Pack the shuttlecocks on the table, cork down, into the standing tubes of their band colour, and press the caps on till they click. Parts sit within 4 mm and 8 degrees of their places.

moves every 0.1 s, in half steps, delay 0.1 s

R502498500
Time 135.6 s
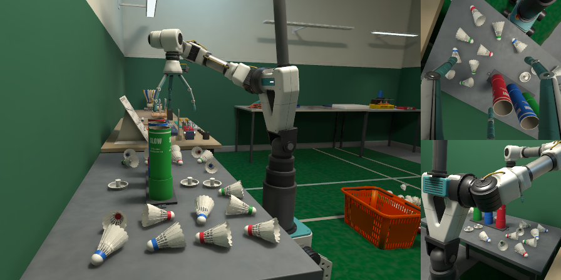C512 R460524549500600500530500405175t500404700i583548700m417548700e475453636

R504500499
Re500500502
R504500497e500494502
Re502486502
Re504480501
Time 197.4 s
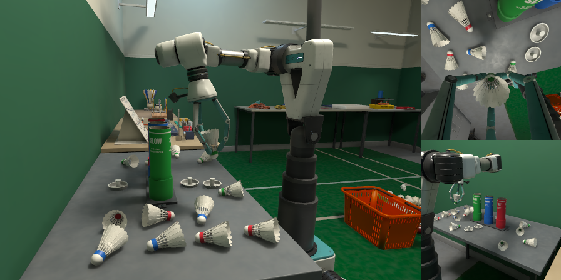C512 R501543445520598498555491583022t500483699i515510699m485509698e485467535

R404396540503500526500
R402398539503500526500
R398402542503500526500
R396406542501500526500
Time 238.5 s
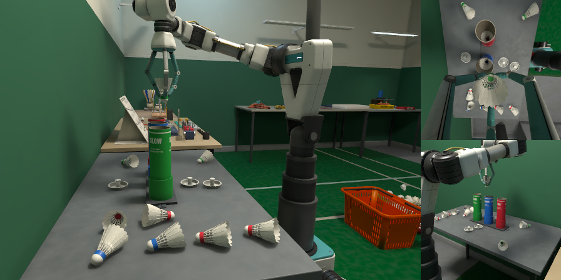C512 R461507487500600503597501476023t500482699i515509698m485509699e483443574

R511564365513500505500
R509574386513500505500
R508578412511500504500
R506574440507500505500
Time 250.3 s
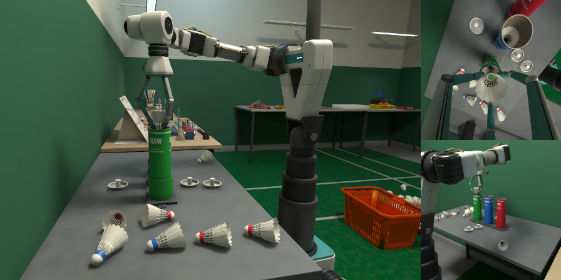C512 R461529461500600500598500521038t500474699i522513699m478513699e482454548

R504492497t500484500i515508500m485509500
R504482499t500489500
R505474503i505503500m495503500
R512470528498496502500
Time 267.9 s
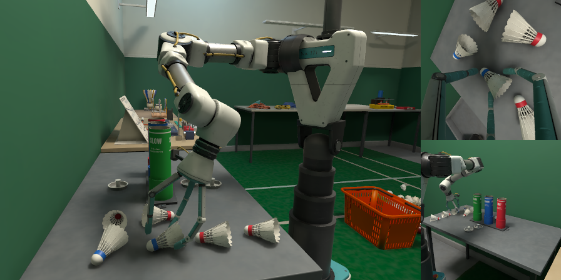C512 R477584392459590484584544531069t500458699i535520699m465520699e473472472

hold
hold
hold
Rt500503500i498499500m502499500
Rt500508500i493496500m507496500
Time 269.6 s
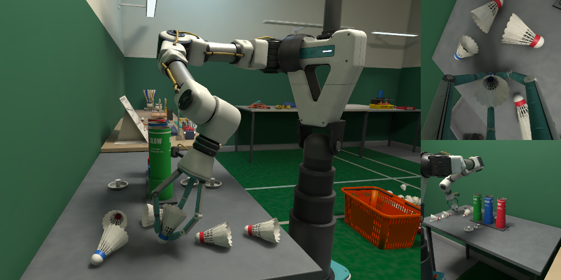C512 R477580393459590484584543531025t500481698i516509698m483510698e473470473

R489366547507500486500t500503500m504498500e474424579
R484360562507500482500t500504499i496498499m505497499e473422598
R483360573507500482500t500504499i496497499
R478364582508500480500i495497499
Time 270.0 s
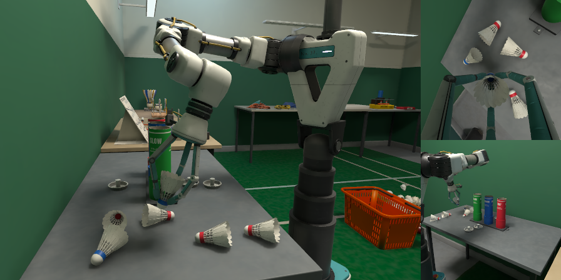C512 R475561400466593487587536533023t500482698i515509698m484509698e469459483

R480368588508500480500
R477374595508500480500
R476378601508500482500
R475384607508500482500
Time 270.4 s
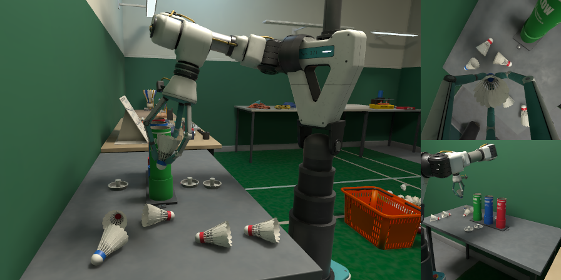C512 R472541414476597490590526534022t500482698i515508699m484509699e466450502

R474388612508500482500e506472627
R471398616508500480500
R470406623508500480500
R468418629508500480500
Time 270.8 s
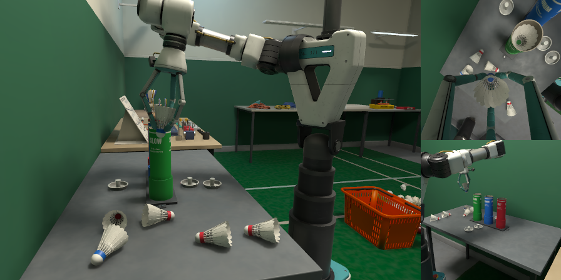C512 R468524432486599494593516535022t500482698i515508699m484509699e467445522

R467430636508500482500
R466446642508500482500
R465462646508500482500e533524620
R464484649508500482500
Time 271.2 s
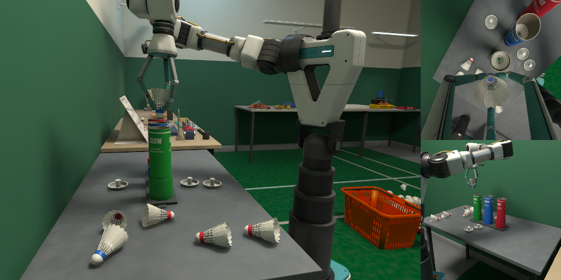C512 R463514453496600498594505535022t500482698i515508699m484509699e470447541

R464500649508500482500
R467520644508500482500
R469536633508500482500
R476554609509500484500
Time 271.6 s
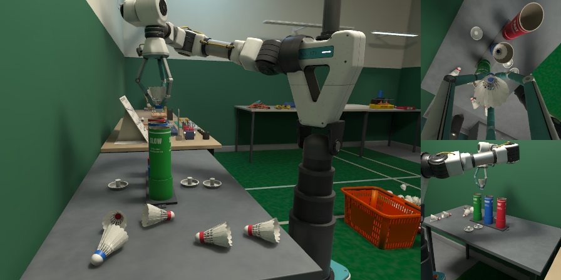C512 R458515476506600501594494535022t500482698i515508699m484509699e476453559

R481564584508500488500
R488562551505500493500
R496554529
R500536512
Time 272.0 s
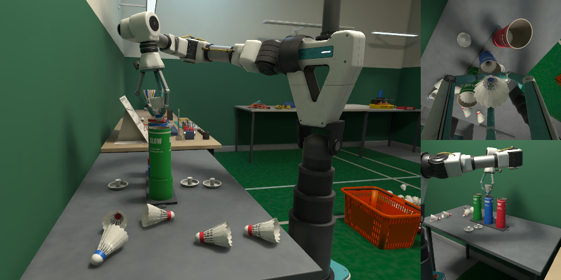C512 R455524490513599504593487535022t500482698i515508699m484509699e480459568

hold
hold
hold
hold
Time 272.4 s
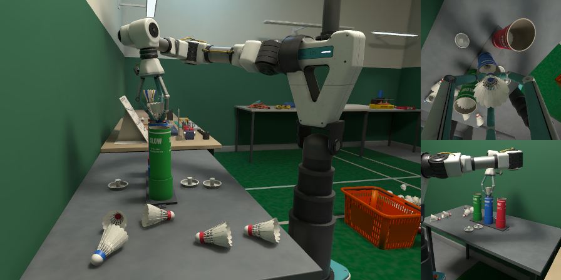C512 R455528491513599505593486535022t500482698i515508699m484509699e481461569

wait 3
R504496497
hold
hold
R504500499497500507500t500502500i498499499m503498499
R502502502495500513500t500499500i500500501m500500501
R502502502492500520500i501501500m499501500
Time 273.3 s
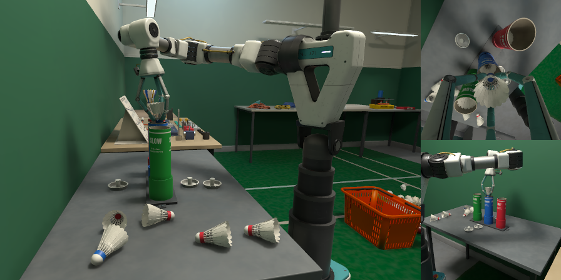C512 R455528490512599504593487535022t500482699i515508699m484509699e481461569

R504502501492500522500t500498500i501501500m498501500
R504500501493500518500t500498500i502501499m498501499
Rt500497500i503501500m497501500
Rt500491500i509505500m492504500
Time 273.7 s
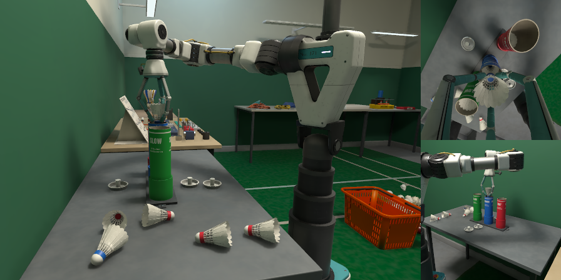C512 R454529490502600501594498535027t500480699i516510699m482510699e483463573

Rt500486501i513508501m488507501
R504496499t500482501i516510501m485509501
R504492499t500483500i515509500m486509500
R504482499t500489500
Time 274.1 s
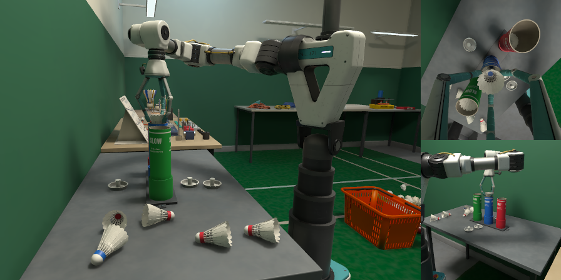C512 R454529490500600500594500535056t500465700i529517700m470517699e484463574

R503472493500498500500t500495500m495503500
R508468470499490496500e487476476
R512466438500478492500e469464451
R518470402500468488500e452456418
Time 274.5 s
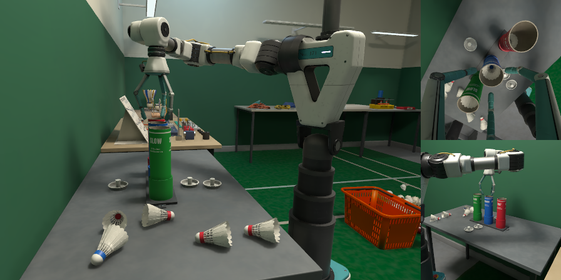C512 R454526490500600500593500536078t500455699i539523699m461523699e483462573

R521472375499460484500
R524476360498456482500
R527478353498454480500
R526486350498452480500
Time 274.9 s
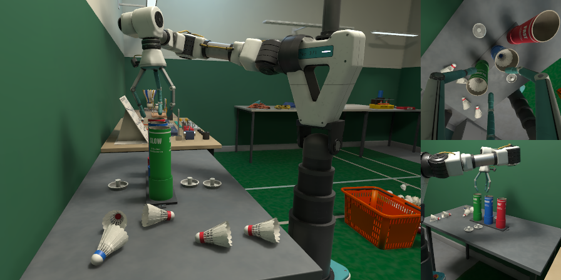C512 R457522473508600500585493553078t500455699i539523699m461523699e475455558

R528498349496452480500
R526518352496452480500e465496350
R525538358496454480500
R522566373496454480500
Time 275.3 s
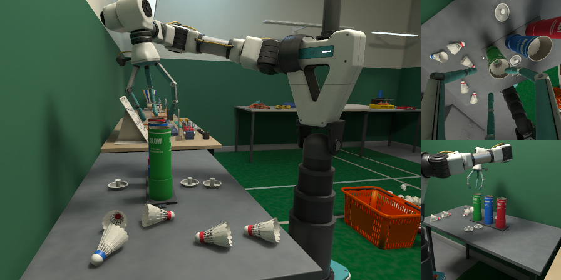C512 R461521450519598503567485573078t500455699i539523699m461523699e467452535

R519590388496452480500
R516614411496452480500
R514630428496452480500
R511640445496454482500
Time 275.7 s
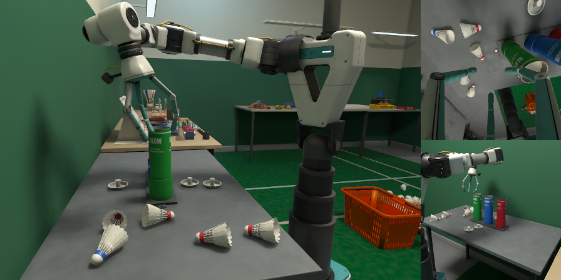C512 R464533432528596508545480587078t500455700i539523699m461523699e464457513

R509642453496454482500
R508638461496456482500
R508632468497458484500
R505616476497466486500e520572428
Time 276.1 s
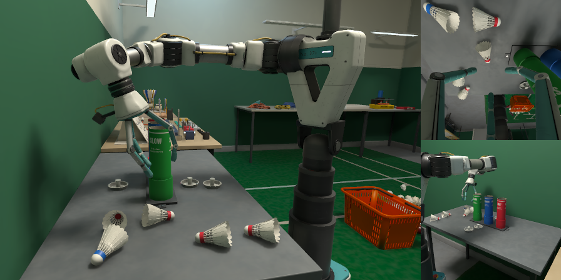C512 R466554424536592514520477595078t500455700i539523699m461523699e464471499

R505598485498474490500
R504564491
hold
hold
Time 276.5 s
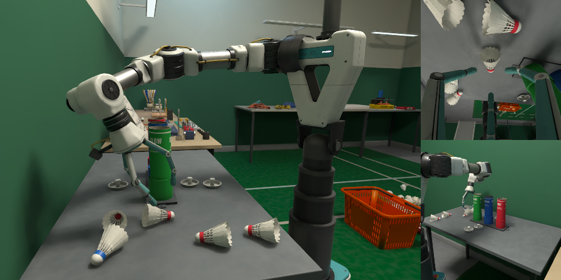C512 R466571422540590520502477597078t500455700i539523699m461523699e467480489

hold
hold
hold
R502528502t500501500i499499500m501499500
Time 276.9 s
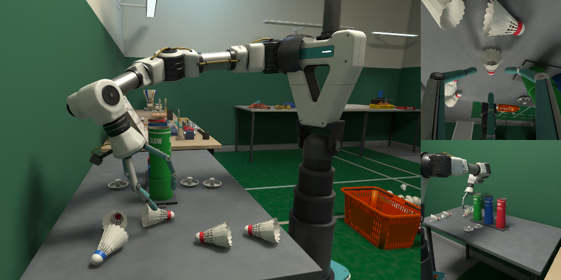C512 R466572421539590520501478598078t500455700i539523699m461523699e467481488

R500554502t500505499i494496499m507496499
R502572502t500502500i498499500m502499500
R500568500t500503500i497498500m503498500
R502552500t500500501i501501501m499501501
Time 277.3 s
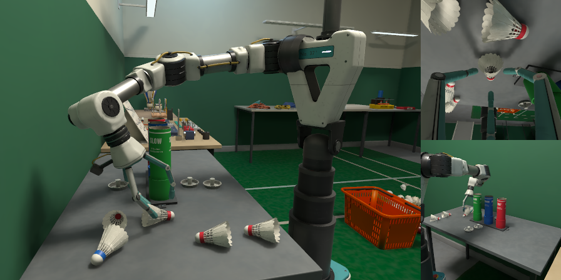C512 R466580422540590520502478597070t500458699i536521699m465521699e468485487

R502534500
hold
R502508502
hold
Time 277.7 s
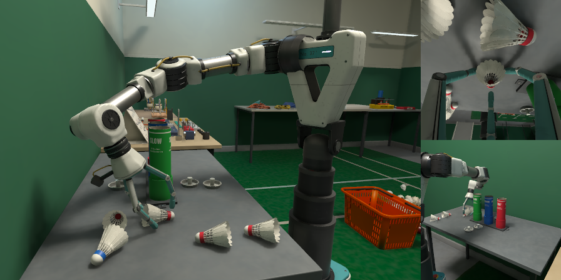C512 R466586421540590520502478597071t500458700i536521699m464521700e469489485

hold
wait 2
Rt500506500i495497500m505497500
Rt500512500i490494500m510494500
Rt500513500i490494500m511493500
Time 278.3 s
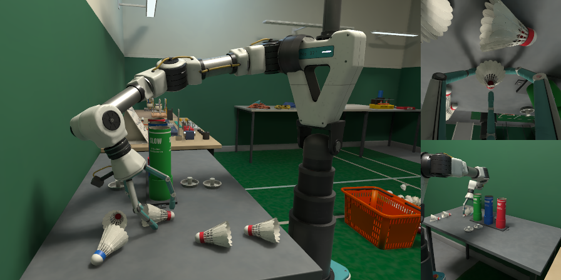C512 R466586422539590520502478598069t500459700i536521700m465521700e469489485

Rt500513500i490494500m511493500
Rt500513500i490494500m511493500
Rt500502499i499499499m502499499
Rt500502498i496497498m506497498
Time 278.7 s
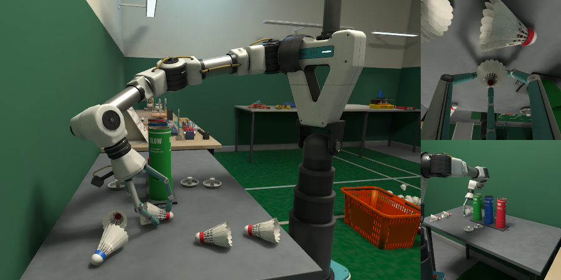C512 R466586422540590520502478598040t500476700i524514700m476514700e469489485

R502500500t500501498i496498498m507496497
R502490500t500505499i493496499m508496498
R502474500i494497499
R502450502498502502500t500504499i497497499m504498499
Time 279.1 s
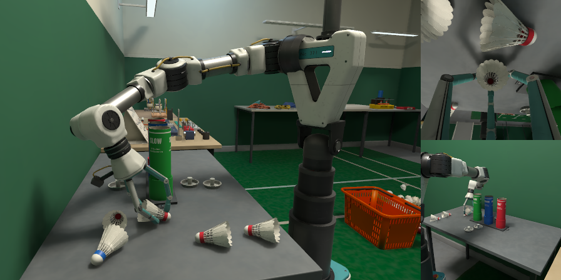C512 R466586422540590520502478597033t500478698i520512698m480512698e469489485

R503422505499506504500t500503500i498498500m502498500
R504396511500510508500i499499500
R503374516499514513500
R501360522499518515500t500502500i498499500m502499500e479410564
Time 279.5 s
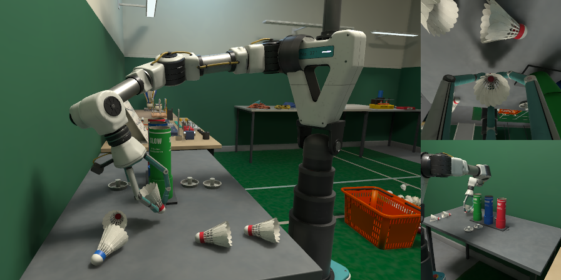C512 R466577422538591518504478598024t500482698i517509698m484509698e467483489

R500352529499520516500
R499350535499522516500t500503500m503498500
R500352539499522516500i498499500
R499352543499522516500m504498499
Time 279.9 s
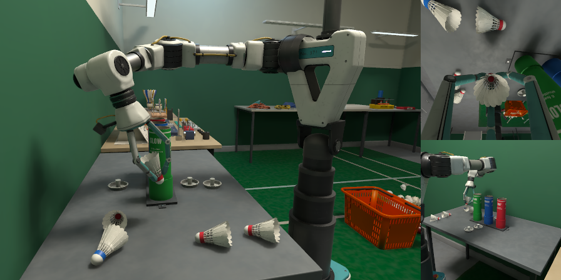C512 R465556426532594514516480597024t500482699i516509698m484509698e464469500

R498354549499522516500t500503499i497498499m504497499
R496358558499522516500
R494366569499522516500
R489378586499522516500e515442599
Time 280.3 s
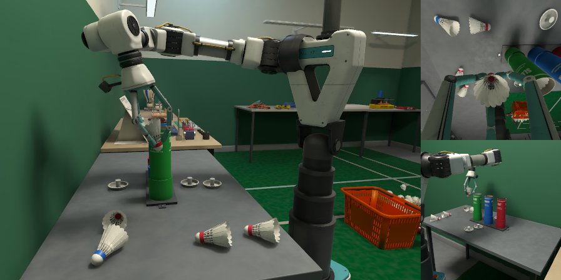C512 R464534432524597510529483594023t500483699i516509699m485509699e464457513

R486392601499522516500
R483410616499522516500
R482430628501522516500
R480450637501522516500
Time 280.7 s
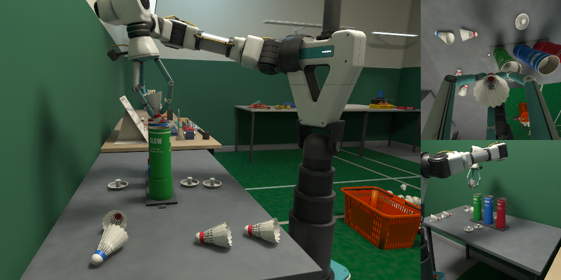C512 R461516447516598506541487590023t500483699i516509698m485509699e467449529

R479466643501522516500
R479480645499522516500
R479492645500522518500e553532636
R477502646500522518500
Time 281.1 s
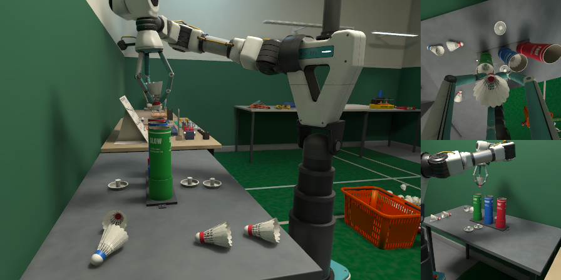C512 R457510468508600505553492585023t500483699i516509698m485509699e472450550

R477512646500522518500
R477520644499522516500
R477526644499522516500
R480532637501522516500
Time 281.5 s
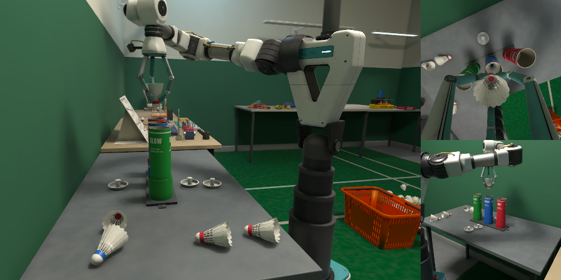C512 R452511491499600503563498578023t500483699i516509698m485509699e482457570

R480540631501522516500i497499500
R485548613501520516500
R486558591501516514500
R491558565500512510500
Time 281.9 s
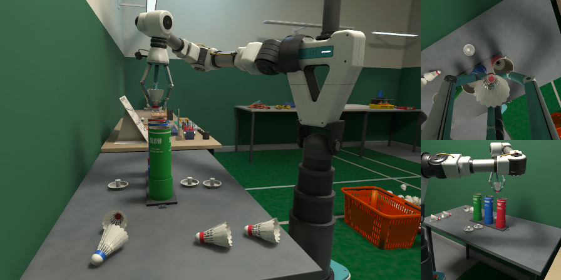C512 R448518511491600503571504570023t500483699i516509699m485509699e494468585

R496554540
R500540520
R502524508
hold
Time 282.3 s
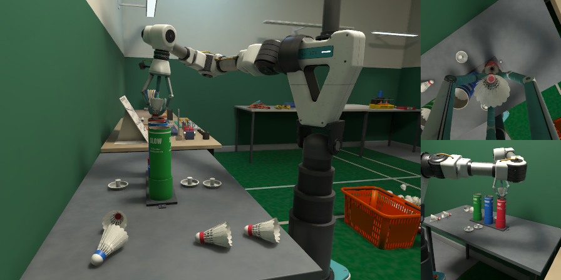C512 R447526520487599504575507566023t500483699i516509699m485509699e501474591

hold
hold
hold
R502498500498500492500t500502500i498499499m503498499
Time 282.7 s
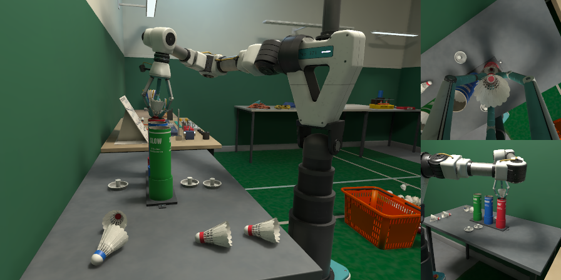C512 R447528520487599504575507566023t500483699i516509699m485509699e502474591

R502500500495500487500t500501500i499500500m501499500
R500502500494500479500t500499500i501500500m499500500
R500504502494500479500t500499500i501501500m499501500
R500502500494500483500t500498500i502501500m498501500
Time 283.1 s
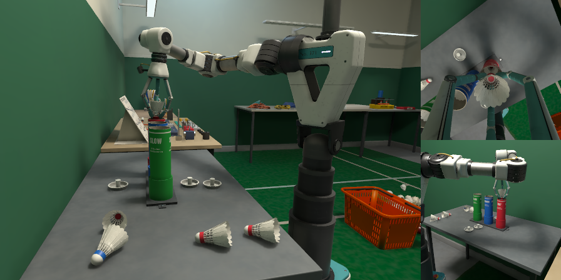C512 R447528520494600502575503566024t500482699i517510699m484510699e501474591

R502500500t500497500i503502500m498501500
Rt500494500i505503500m495503500
R504496499t500489500i509505500m490505500
R504494499t500484500i513507500m486508500
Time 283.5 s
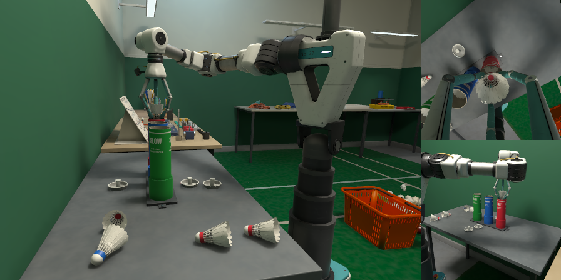C512 R447529520500600500575500566034t500477699i521512699m480512699e500473590

R504490499t500482500i515509500m484509500
R504482499t500486500i513507500m487507500
R507472496
R521468475502494502500
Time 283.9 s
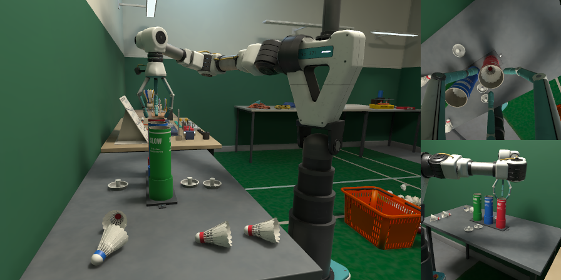C512 R447528520500600500575500566073t500457699i537522699m463522699e500473590

R542468448505488505500t500499500
R566476417508482507500
R584484395510476508500
R594500382510474508500e445458442
